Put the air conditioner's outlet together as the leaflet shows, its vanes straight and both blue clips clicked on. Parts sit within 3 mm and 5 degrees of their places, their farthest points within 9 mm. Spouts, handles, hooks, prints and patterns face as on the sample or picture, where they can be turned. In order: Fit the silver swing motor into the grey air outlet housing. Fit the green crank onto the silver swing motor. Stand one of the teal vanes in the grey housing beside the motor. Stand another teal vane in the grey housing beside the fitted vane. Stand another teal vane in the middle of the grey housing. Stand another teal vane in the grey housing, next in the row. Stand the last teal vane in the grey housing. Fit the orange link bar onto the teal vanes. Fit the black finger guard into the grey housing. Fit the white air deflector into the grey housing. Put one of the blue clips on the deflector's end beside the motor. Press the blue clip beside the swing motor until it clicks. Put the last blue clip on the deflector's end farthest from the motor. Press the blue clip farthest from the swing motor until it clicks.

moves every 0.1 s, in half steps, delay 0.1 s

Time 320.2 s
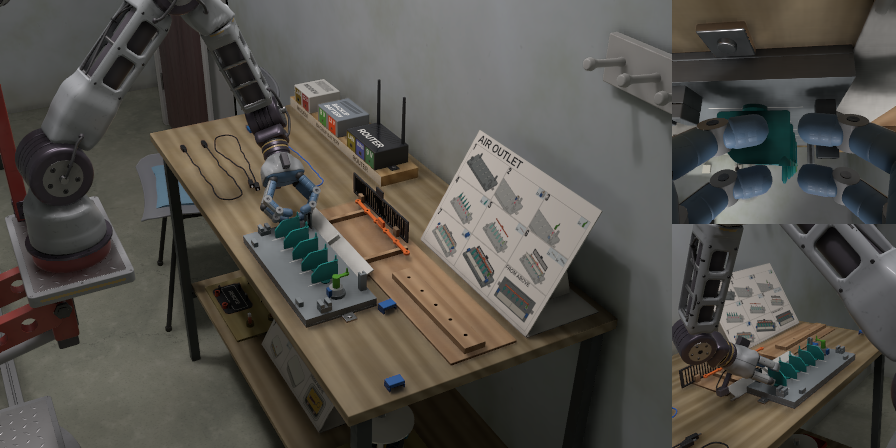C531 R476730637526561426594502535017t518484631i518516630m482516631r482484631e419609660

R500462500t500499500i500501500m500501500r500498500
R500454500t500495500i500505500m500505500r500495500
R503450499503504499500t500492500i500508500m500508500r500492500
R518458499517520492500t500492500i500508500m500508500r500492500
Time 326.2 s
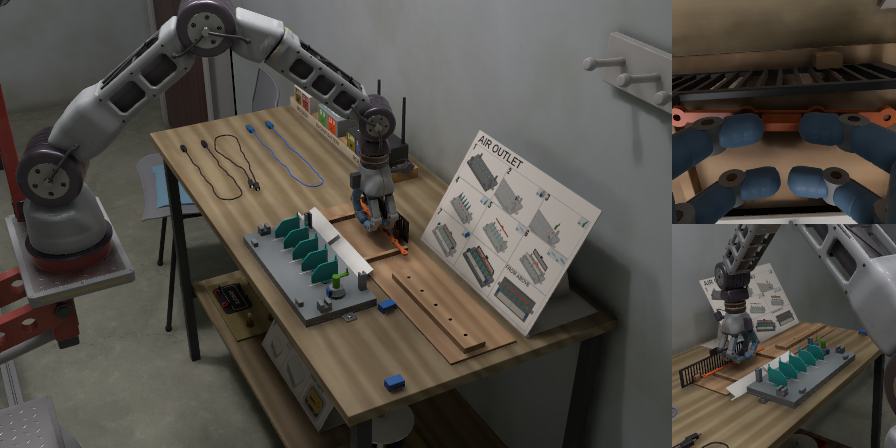C531 R517735638500600501539500408020t519481631i518517631m482510629r482489629e439620631

R465500485
R463500484
R463500484t500503499i500495498m500499500r500501500
R472500488t500504498i500494497m500498499r500502499
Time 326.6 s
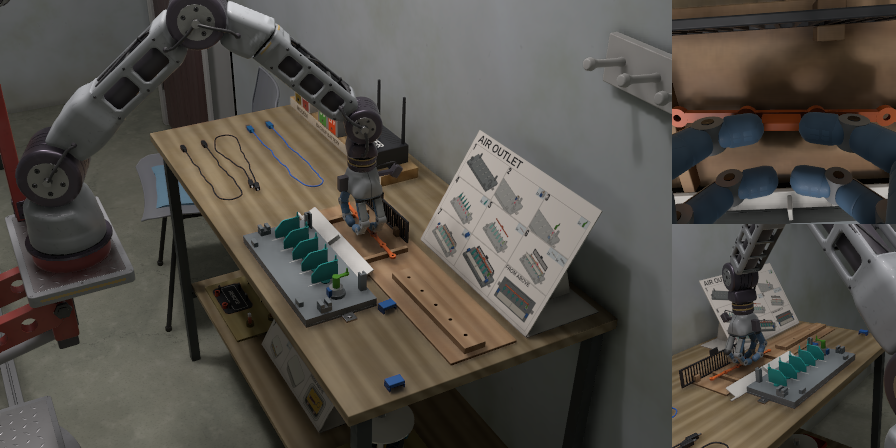C531 R511735635500600501539500408020t519481631i518517631m482511630r482488630e436616630

R485502494t500505498i500493497m500497499r500503499
R496506498t500502499i500497498m500499499r500501499
Rt500499500i500500501m500501500r500499500
Ri500501501m500503501r500497501
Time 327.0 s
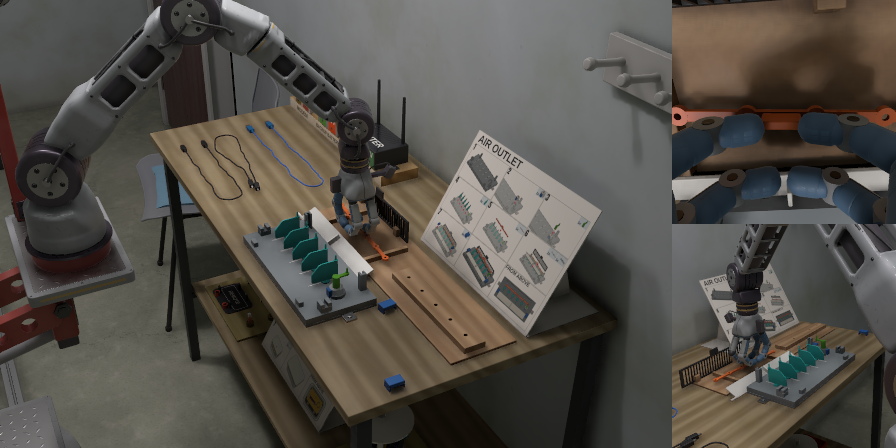C531 R508735634501600501539500408019t519481630i518516631m482509629r482490629e434613629

Rt500498501i500502501m500503501r500497501
Rm500503501r500497501
R500502500t500498500i500502500m500503500r500497500
Rt500494500i500506500m500506500r500494500
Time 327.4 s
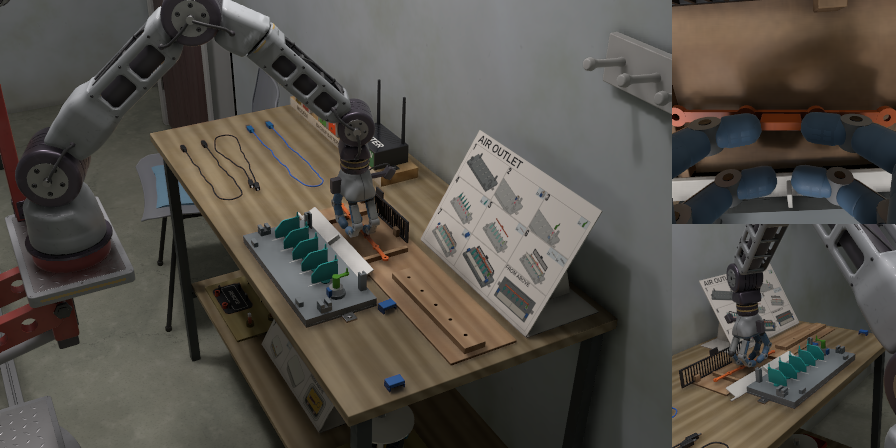C531 R508735634500600501539500408023t519479631i518518631m482512630r482487630e434614629

Rt500491500i500510500m500511501r500489501
Rt500494501i500507500m500511501r500490501
Rt500499500
Rt500502499i500500499r500496500
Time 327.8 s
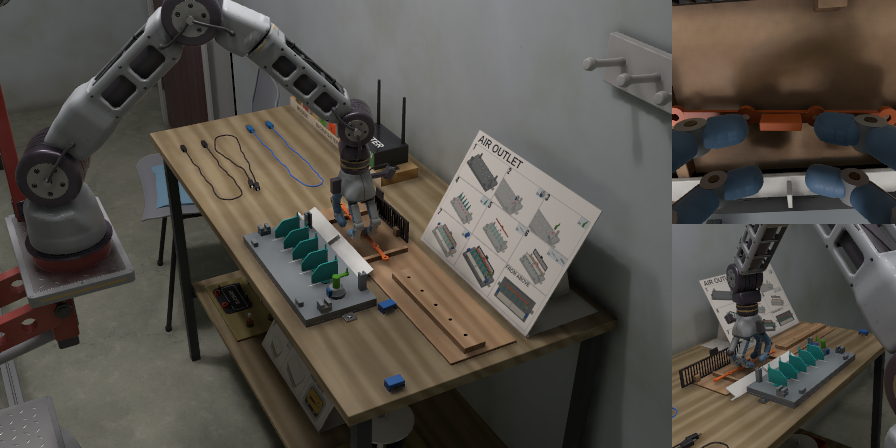C531 R508735634500600501539500408039t519472631i518526631m482523630r482477630e434614629

Rm500502500
hold
Rt500501500
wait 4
R500494500
R500486500t500502500i500498500m500498500r500502500
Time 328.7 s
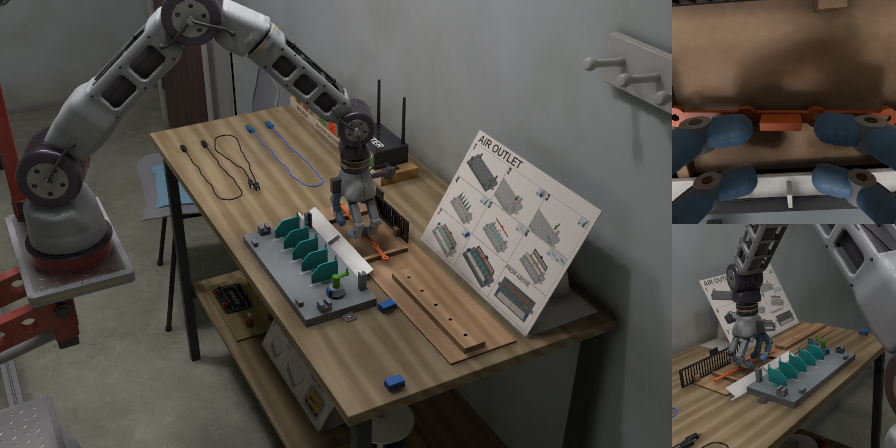C531 R508735634500600501539500408035t519474630i518526630m482525631r482474630e434614629

R500472500500496500500t500505500i500495500m500495500r500505500
R502464501503490499500
R501470503511470494500i500495500m500495500r500505500
R502482505519448491500t500502500i500495500m500495500r500505500
